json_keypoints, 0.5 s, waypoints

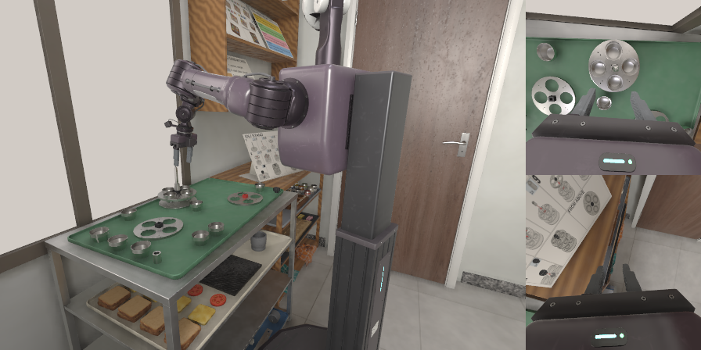R 496 -521 169, 28 -41 -87, -82 -57 0, 34. L 661 127 203, 17 4 -99, 27 -96 0, 64. Base. Camera -376 705 464, 67 -69 -27, -72 -70 1
{"right": {"points": [462.0, -471.3, 273.5, 517.6, -505.5, 169.4, 473.5, -535.8, 169.5]}, "left": {"points": [641.2, 121.5, 320.7, 672.4, 86.4, 202.6, 649.8, 167.2, 202.4]}, "base": [0.0, 0.0, 0.000]}

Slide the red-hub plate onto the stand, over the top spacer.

{"right": {"points": [461.7, -469.9, 274.1, 517.5, -504.1, 170.0, 473.4, -534.4, 170.0]}, "left": {"points": [640.5, 122.3, 321.2, 671.8, 87.1, 203.1, 649.1, 167.9, 202.8]}, "base": [4.3, -21.3, -0.234]}
